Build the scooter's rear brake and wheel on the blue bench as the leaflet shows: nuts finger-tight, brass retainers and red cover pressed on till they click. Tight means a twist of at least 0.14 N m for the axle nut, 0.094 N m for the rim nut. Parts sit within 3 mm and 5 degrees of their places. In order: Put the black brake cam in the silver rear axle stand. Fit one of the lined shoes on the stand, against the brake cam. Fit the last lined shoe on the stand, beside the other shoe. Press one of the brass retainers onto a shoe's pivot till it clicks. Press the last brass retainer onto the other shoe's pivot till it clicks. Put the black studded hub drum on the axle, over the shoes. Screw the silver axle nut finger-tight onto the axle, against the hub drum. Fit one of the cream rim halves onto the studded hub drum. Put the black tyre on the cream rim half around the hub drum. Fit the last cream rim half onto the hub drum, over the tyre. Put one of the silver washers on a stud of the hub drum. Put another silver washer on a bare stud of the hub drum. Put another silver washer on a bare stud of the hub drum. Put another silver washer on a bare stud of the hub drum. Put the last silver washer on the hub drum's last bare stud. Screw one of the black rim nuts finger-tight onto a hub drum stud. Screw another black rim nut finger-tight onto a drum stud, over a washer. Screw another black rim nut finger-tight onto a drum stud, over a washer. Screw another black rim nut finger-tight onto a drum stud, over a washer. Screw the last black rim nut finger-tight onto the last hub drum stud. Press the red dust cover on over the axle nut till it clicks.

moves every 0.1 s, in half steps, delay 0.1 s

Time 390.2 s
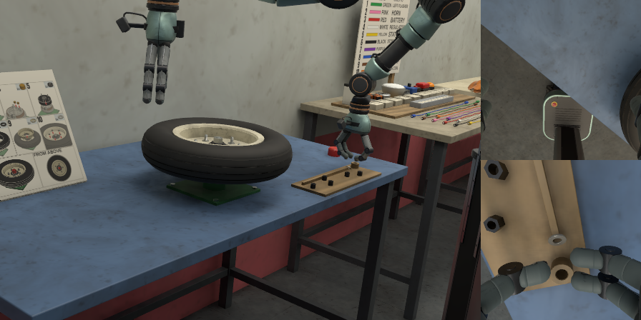C516 R596620715500600500436500577016t500483629i512516631m488516631e637497690 L466550553500600500500500600126t500575645i512426647m488426647e544491537

hold
hold
hold
R508498505500508500500
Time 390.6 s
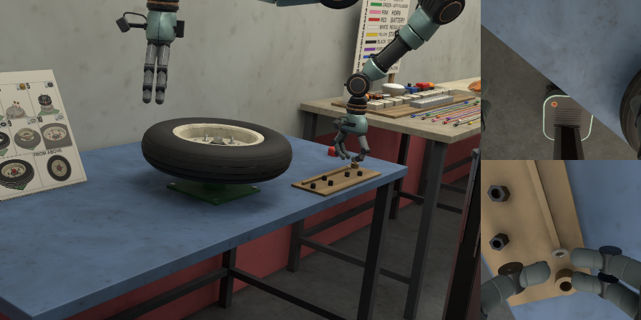C516 R595620714500600500438500578016t500483629i512516631m488516631e637498690 L466550554500600500500500600126t500575645i512426647m488426647e544491537

R517498512500516500500
R528500523500526500500
R535502529500534500500
R539502534500536502500
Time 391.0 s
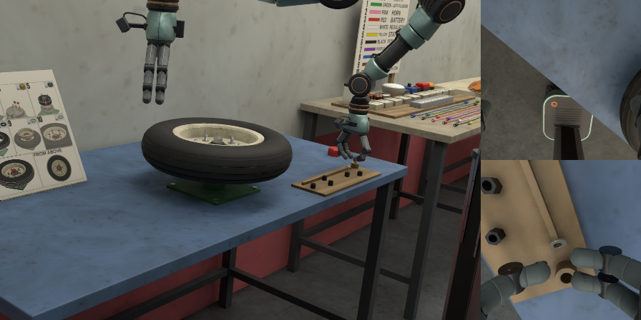C516 R599620717500600500449501586016t500483629i512516631m488516631e637497691 L466550553500600500500500600126t500575645i512426647m488426647e544491537

R535502531502534502500
R528504523502528500500
R517506512500522500500
R508504503500512500500
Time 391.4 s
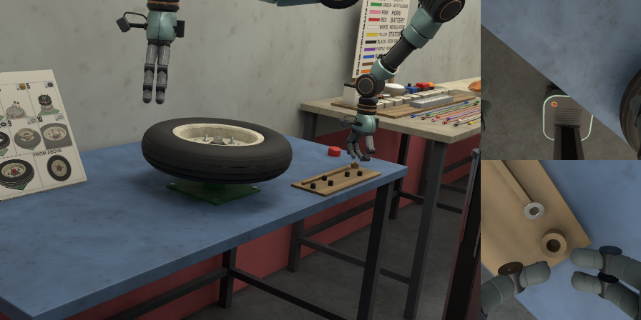C516 R605621723500600500470500595016t500483629i512516631m488516631e637497691 L466550554500600500500500600126t500575645i512426647m488426647e544491537

hold
R502498498
hold
R502498498500498500500
R493492491500490500500
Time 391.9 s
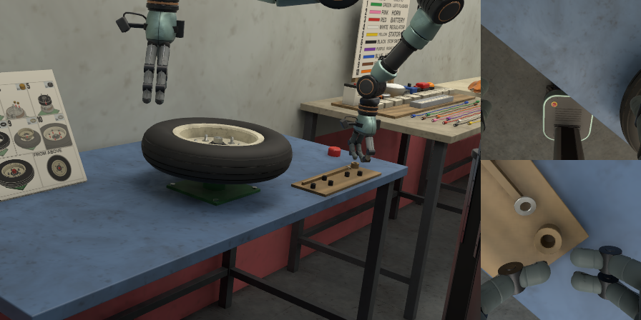C516 R606622723500600500473500596016t500483629i512516631m488516631e637497691 L466550553500600500500500600126t500575645i512426647m488426647e544491537

R484488480500478500500
R467488465500456500500
R458492456500442500500
R458494458500446500500
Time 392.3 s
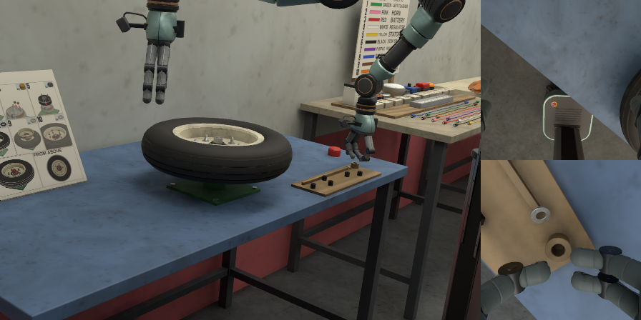C516 R601620719500600500452500588016t500483629i512516631m488516631e638497691 L466550553500600500500500600126t500575645i512426647m488426647e544491537

R469496467500460500500
R484496480500478500500
hold
hold
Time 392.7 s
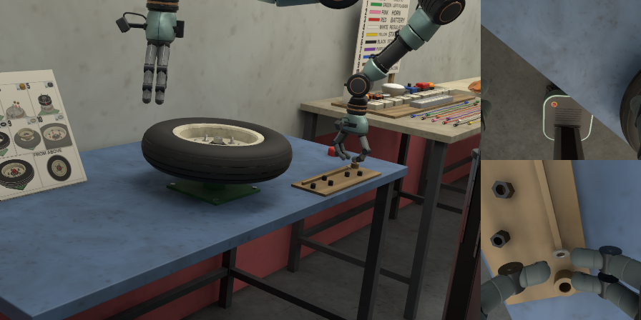C516 R595620713500600500432500574016t500483629i512516631m488516631e637498690 L466550553500600500500500600126t500575645i512426647m488426647e544491537

hold
R511498511500508500500
R524500524500516500500
R538502540500526502500
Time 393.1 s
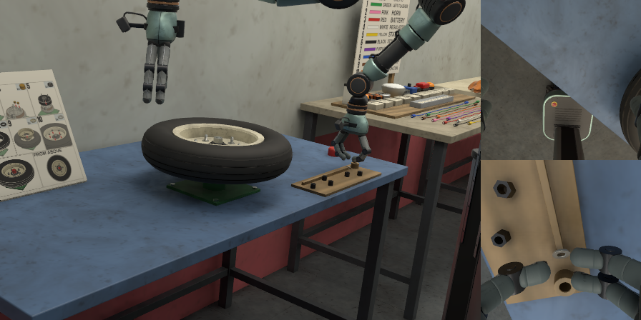C516 R596620715500600500435500576016t500483629i512516631m488516631e637497690 L466550553500600500500500600126t500575645i512426647m488426647e544491537

R546502547500532502500
R540504542500528500500
R526508527502520500500
R513506511502512500500
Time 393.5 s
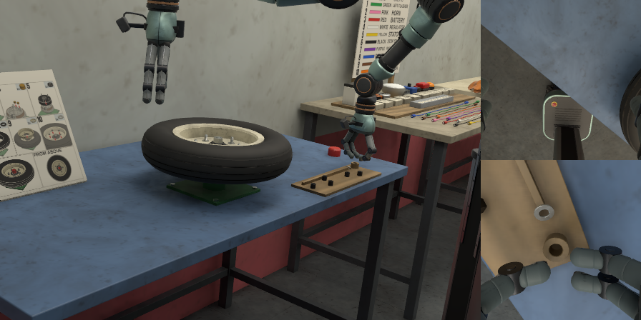C516 R604621723500600499451500587016t500483629i512516631m488516631e636497691 L466550554500600500500500600126t500575645i512426647m488426647e544491537

hold
R502498498500500500500
hold
hold
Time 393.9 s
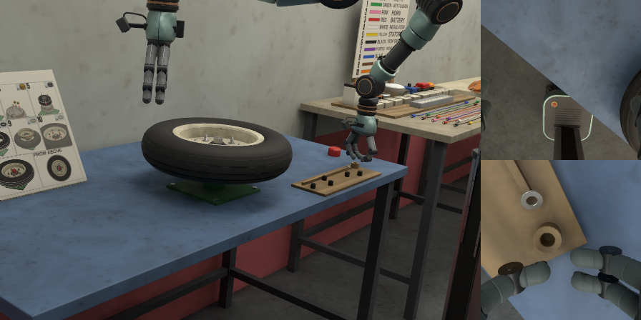C516 R605622724500600500454500589016t500483629i512516631m488516631e636498691 L466550553500600500500500600126t500575645i512426647m488426647e544491537

R500494498500486500500
R496490496500468500500
R495490493500444500500
R495492489500426500500
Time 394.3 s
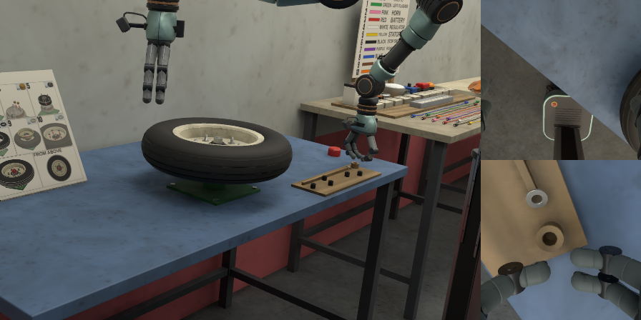C516 R605621724500600500441500581016t500483629i512516631m488516631e636497691 L466550553500600500500500600126t500575645i512426647m488426647e544491537

R493494487500414500500
R493496489500414500500
R493498489500414500500
R491498487500412500500
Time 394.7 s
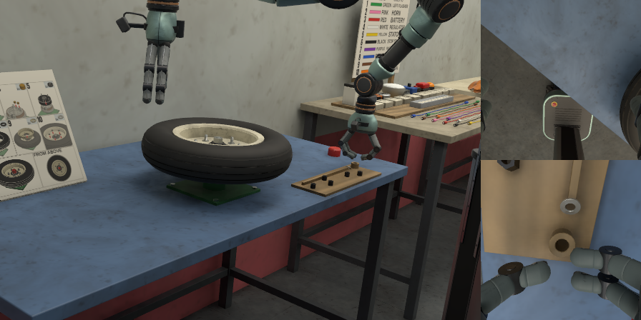C516 R603620722500600500406500533016t500483629i512516631m488516631e637497691 L466550553500600500500500600126t500575645i512426647m488426647e544491537

R491498487500410500500
R493496489500412500500
R493496487500412500500
R493498489500414500500
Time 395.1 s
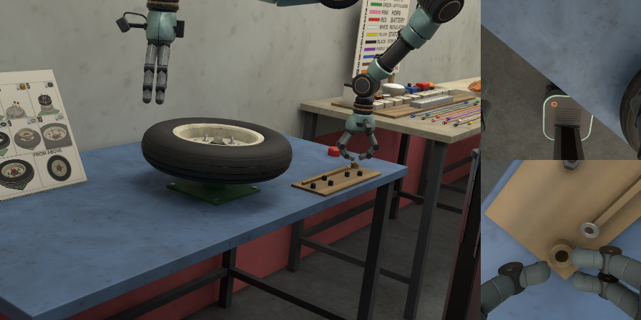C516 R601620720500600500404500471016t500483629i512516631m488516631e637497691 L466550553500600500500500600126t500575645i512426647m488426647e544491537

R493498489500414500500
R491498487500412500500
R491498487500412500500
R491498487500412502500
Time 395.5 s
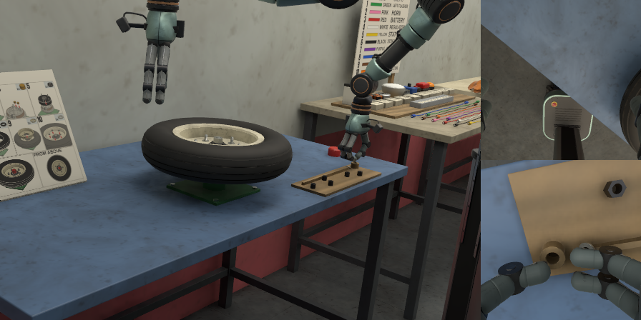C516 R599620718501600500440500420016t500483629i512516631m488516631e637497691 L466550553500600500500500600126t500575645i512426647m488426647e544491537

R493498489500414502500
R493498489500414500500
R491498487500412500500
R491498487500414500500
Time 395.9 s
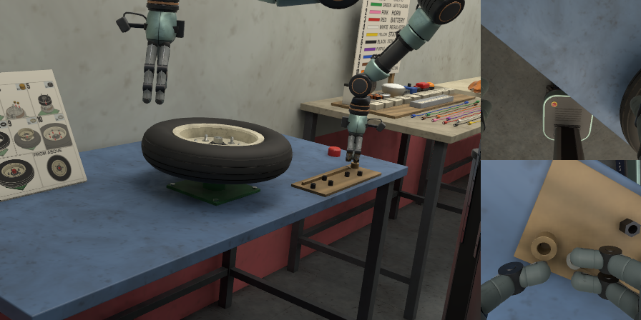C516 R597620716500600500499500400016t500483629i512516631m488516631e637498690 L466550553500600500500500600126t500575645i512426647m488426647e544491537

R493498487500412500500
R493496489500414500500
R493496489500426500500
R495498493500446500500
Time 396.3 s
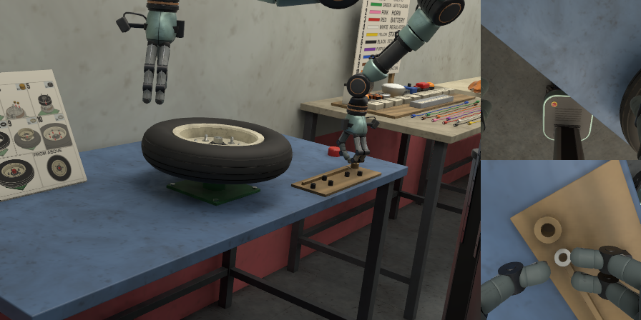C516 R595620714500600500556500417016t500483629i512516631m488516631e637498690 L466550553500600500500500600126t500575645i512426647m488426647e544491537

R498498496500470500500
hold
hold
R502498498
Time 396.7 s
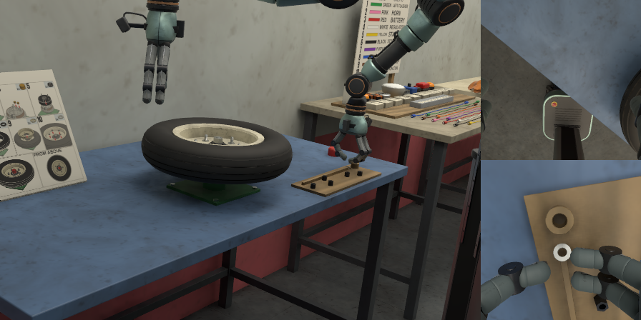C516 R594620713500600500571500430016t500483629i512516631m488516631e637498690 L466550553500600500500500600126t500575645i512426647m488426647e544491537

R502500498
R502508498
R500518498
R500524498
R500526496
